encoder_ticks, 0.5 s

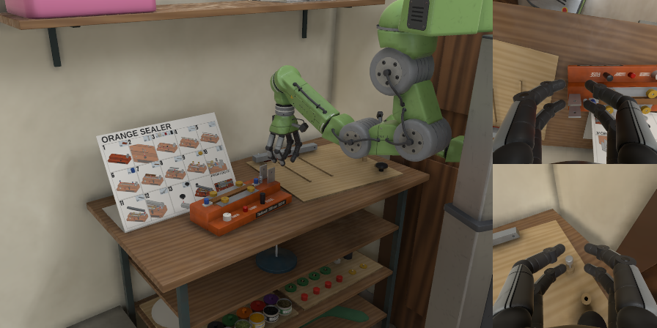R joints -25 -20 59 57 119 60 -52, 637 -89 97, 84 -22 -50, -25 -97 0, 28, tips 18 -22 147, 18 22 147, -18 22 147, -18 -22 147. L joints 25 -26 89 55 108 161 19, 425 357 162, 0 0 -100, -42 91 0, 28, tips 18 22 147, 18 -22 146, -18 -22 147, -18 22 147. Torso joints 716. Base. Camera -868 863 716, 89 -26 -38, -29 -96 -1
1761,1817,2714,2691,3401,2732,1461,28,18,-22,147,18,22,147,-18,22,147,-18,-22,147,2330,1748,3062,2669,3282,3879,2262,28,18,22,147,18,-22,146,-18,-22,147,-18,22,147,716,0,0,2048

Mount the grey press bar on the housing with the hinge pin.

1772,1902,2663,2627,3400,2697,1490,28,18,-22,147,18,22,147,-18,23,147,-18,-23,147,2331,1746,3063,2670,3282,3879,2262,29,18,23,147,18,-22,146,-18,-22,147,-18,22,147,716,0,0,2048
